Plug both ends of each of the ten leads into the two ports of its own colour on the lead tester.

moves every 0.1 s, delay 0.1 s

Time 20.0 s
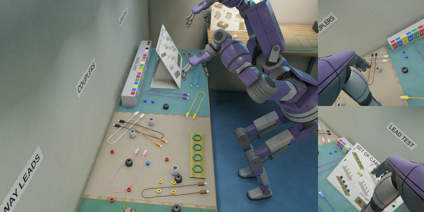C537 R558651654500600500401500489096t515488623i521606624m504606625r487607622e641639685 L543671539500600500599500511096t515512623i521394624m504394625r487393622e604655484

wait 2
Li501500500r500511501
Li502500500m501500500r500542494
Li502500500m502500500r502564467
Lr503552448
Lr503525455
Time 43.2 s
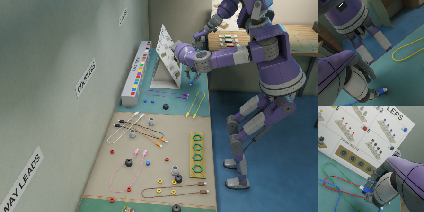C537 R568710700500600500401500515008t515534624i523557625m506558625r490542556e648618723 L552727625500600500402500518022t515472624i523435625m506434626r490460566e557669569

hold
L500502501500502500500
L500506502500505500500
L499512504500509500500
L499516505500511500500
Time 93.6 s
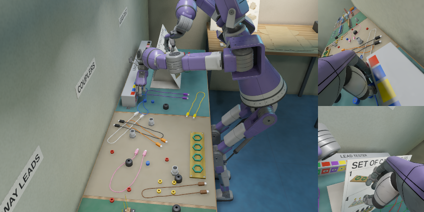C537 R515678622500600500445500583020t515529624i524565626m506565625r490540566e549608669 L469726581499600499508501600007t514464624i522442625m505442625r489457556e520660553

L493499500t505473488i499514495m500513493
hold
L493499500500501500500
hold
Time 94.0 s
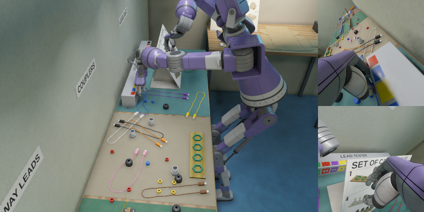C537 R515678622499600500445500583020t515529624i524565626m506565625r490540566e549608669 L469726581500600500507500600007t513464624i523442625m506442625r489457556e520660554

hold
L494499500t504479492i499511496m500510495
L496500500t501493498i500504499m500504499
L499500500t500501500i500499500m500499500
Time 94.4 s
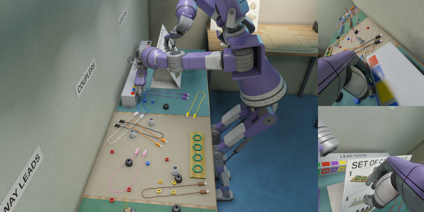C537 R514678622499600500445500583020t515529624i524565626m506565625r490540566e549608669 L469726581500600500507501600008t513465624i523441626m506442625r489457556e520660554

L502500499t500501500i500499500
L506502499500502499500t500501500i500498500m500498500
L509504498500503499500t500502500i500498500m500498500
L509504499t500505500i500495500m500495500r500501502
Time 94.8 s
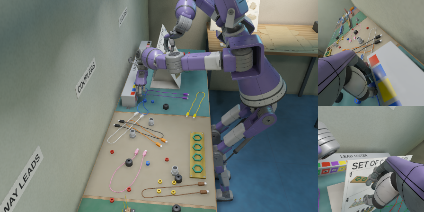C537 R514678622500600500445500583020t515529624i524565626m506565625r490540566e549608669 L471727581500600500509500600012t513467624i523439626m506439626r489457556e519660550

L506502499t501504500i501496500r500501505
L503501500500501500500i501498500r501503507
Lt502501500r501502507
Lt501500500
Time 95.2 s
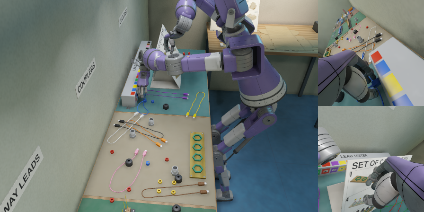C537 R514678622500600500445500583020t515529624i524565626m506565625r490540566e549608669 L473727580500600500511500599020t514471624i523436626m506435626r490460563e518661548

Lr500500503
hold
L499500500
L498500500501500499500
hold
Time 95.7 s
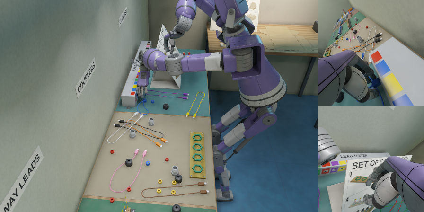C537 R514678622500600500445500583020t515529624i524565626m506565625r490540566e549608669 L472727580500600500511500599020t515471624i523436626m506435626r490460566e518661548

hold
hold
Lt504492501i498505500m498510497
hold
Lt504493500i498505500m499510497
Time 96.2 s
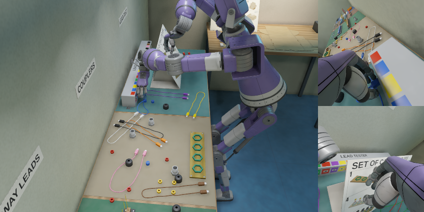C537 R514678622500600500445500583020t515529624i524565626m506565625r490540566e549608669 L472727580501600500511499599013t516468625i522438626m505440624r490460566e518661548

Lt502495499i499505499m500509496
Lt503493498i499506500
Lt503491497
Lt503489497i499506499
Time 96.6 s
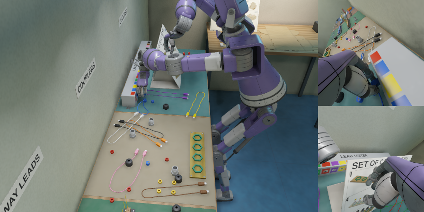C537 R514678622500600500445500583020t515529624i524565626m506565625r490540566e549608669 L472727580501600500511499599006t518466625i521441627m504447622r490460566e518661548

Lt503488496i499509497
Lt503485495
L500500499t503484495
hold
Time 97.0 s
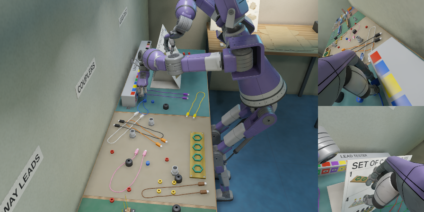C537 R514678622500600500445500583020t515529624i524565626m506565625r490540566e549608669 L472727580501600500511499599005t519465625i520442627m504448622r490460566e518661548

hold
L499500500
L497500500
L495500500
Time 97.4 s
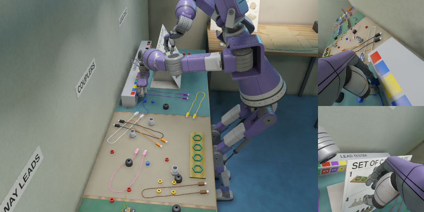C537 R514678622500600500445500583020t515529624i524565626m506565625r490540566e549608669 L472727580501600500511499599005t519465625i520442627m504448622r490460566e518661548

L493499500
L490499500
L488499500
L488499500
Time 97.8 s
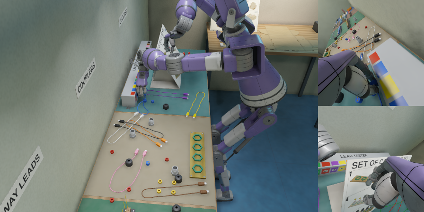C537 R514678622500600500445500583020t515529624i524565626m506565625r490540566e549608669 L471727580502600500511500599005t517465625i520441627m504448622r490460566e519661551

L488498501t503497499m501508496
L487498500t505495499m501509496
L486498500t506494499m501506497
Lt507491498
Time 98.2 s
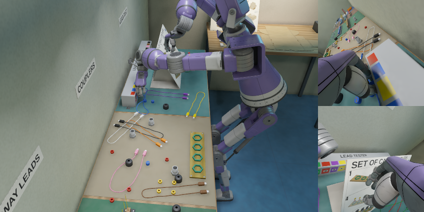C537 R515678622499600500445500583020t515529624i524565626m506565625r490540566e549608669 L470728580503600500510500599006t518465625i520442627m504448622r490460566e520661553

L486498501500500503500t505488497
Lt503487496
hold
L487498500t494501499i504503498m503497502
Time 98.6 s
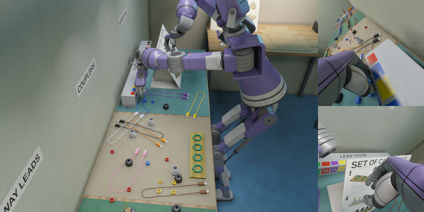C537 R515678622499600500445500583020t515529624i524565626m506565625r490540566e549608669 L470727581503600500510500599005t521464625i520440627m503446623r490460566e520661554

L488498499t493507499i504496498m504489503
L491498499t492509498i504495497m505486503
L495499498t496508499i502496497m505485502
L499498496t500503500i501498498m505487502
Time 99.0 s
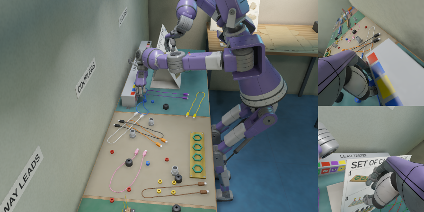C537 R515678622499600500445500583020t515529624i524565626m506565625r490540566e549608669 L470727582502600500510500599016t513470624i524435625m505441624r490460566e520661552

L502491495t502500501m505487503
L507483498i500500501m501497501
L509476499i499500501m498505499
L509475500i499501501m497507499
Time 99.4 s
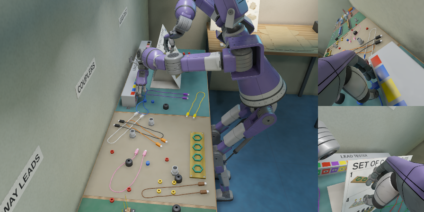C537 R514678622500600500445500583020t515529624i524565626m506565625r490540566e549608669 L472723580500600500510500599024t515471625i525434624m509429626r490460566e517658546

L506479500i499501501e496486492
L504487500e497487496
L501493500
hold
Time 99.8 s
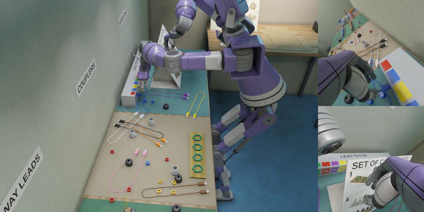C537 R514678622500600500445500583020t515529624i524565626m506565625r490540566e549608669 L474715580500600500510500599021t515471625i524435625m507435625r490460566e516654544

hold
hold
R499494507500494500500t500499500i500501500m500501500 L507495500500504500500t500501500i500499500m500499500e498493493
R498487516500487500500 L515489500500510500500e496483484
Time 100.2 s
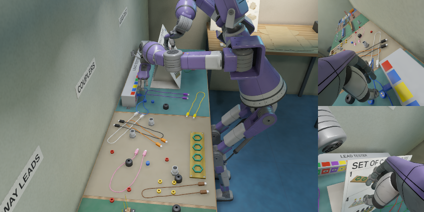C537 R514678622500600500444500583020t515529624i524565626m506565625r490540566e550608670 L474715580500600500511500599021t515471625i524435625m507435625r490460566e516653543

R497476528500477500500 L526478500500518501500e494468477
R495469535500470500500e550524552 L536472500500523500500e497454475
R494463541500466500500e556538555 L543466499500527500500e500444476
R495465542500467500500e553539543 L545465499500529499500e503451478
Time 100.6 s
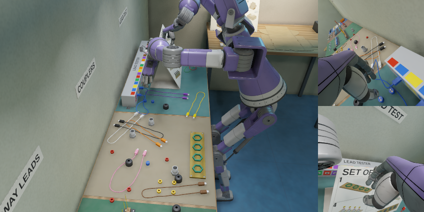C537 R512668634500600499419500559022t515528624i524565626m506566625r490540566e569616689 L486706580499600500537500593022t515472625i524434625m507434625r490460566e514636533

R495472534501473500500e540531528 L545464499499530499500e506462479
R497481522501482501500 L544465499499529499500e509461483
R498491511501490500500 L544465499500529499500e515450487
R499496504 L541467499500527499500e518451489
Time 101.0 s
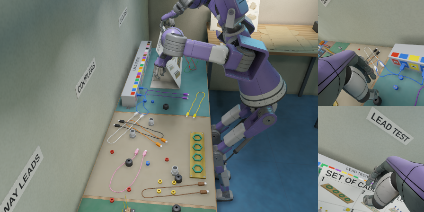C537 R511657646500600500404500529022t515528624i524565626m506566625r490540566e581625697 L504692579499600500571500570022t515472625i524434625m507434625r490460566e518618526

L532475500500521499500e514467491
L521483500500514499500
L510491500500507499500
hold
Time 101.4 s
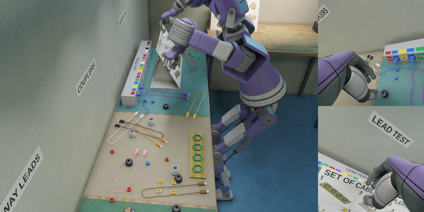C537 R511657646500600500404500528022t515528624i524565626m506566625r490540566e581625697 L516682579500600500587500549022t515472625i524434625m507434625r490460566e522609523

hold
hold
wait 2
B500497494
B500493484
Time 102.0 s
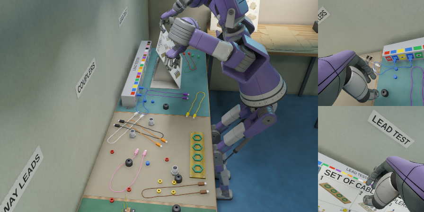C537 R511657646500600500404500528022t515528624i524565626m506566625r490540566e582625698 L516682579500600500588500548022t515472625i524434625m507434625r490460566e522609523

B499488471
B499484460
B499479449
B499475439
